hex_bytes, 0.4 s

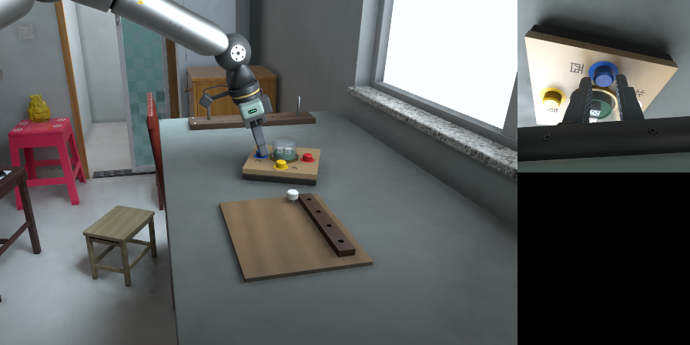R 14 332 921, 30 95 5, -16 0 99, 26. Base. Camera 383, 1 39 92, 100 -1 0

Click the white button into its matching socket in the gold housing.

6EE5DB5FB7F67FB7E3B14800800800
